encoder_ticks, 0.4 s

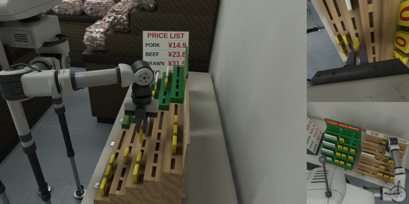R joints 84 103 -85 105 -77 91 -68, 660 -246 242, 1 -1 -100, 100 0 1, 11. Torso joints 685. Base. Camera 761 -900 783, -8 84 -54, 99 11 3
3004,3216,1081,3241,1171,3087,1270,11,685,0,0,2048

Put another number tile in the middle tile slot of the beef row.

3004,3219,1084,3240,1175,3090,1269,0,685,0,0,2048
